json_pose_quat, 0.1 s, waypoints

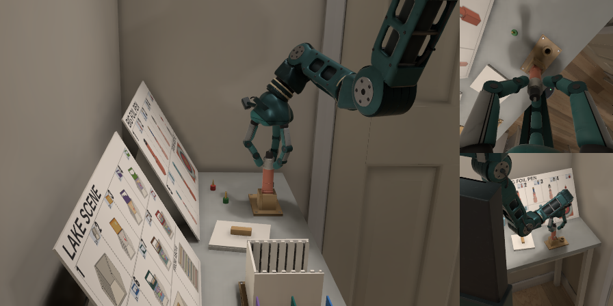R 462 -140 127, 0 0 -100, -70 -72 0, 29, tips 0 -23 153, 19 11 152, -20 12 152. Base. Camera -128 834 511, 56 -77 -31, -80 -60 3
{"arm": {"position": [0.462, -0.140, 0.127], "rotation": [0.001, 0.927, -0.375, 0.000], "gripper": 0.029, "thumb": [0.000, -0.023, 0.153], "index": [0.019, 0.011, 0.152], "middle": [-0.020, 0.012, 0.152]}, "base": [0.000, 0.000, 0.000]}

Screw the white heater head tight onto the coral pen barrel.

{"arm": {"position": [0.463, -0.139, 0.127], "rotation": [0.001, 0.990, -0.140, 0.000], "index": [0.020, 0.012, 0.152], "middle": [-0.021, 0.012, 0.152]}, "base": [0.001, 0.000, 0.000]}
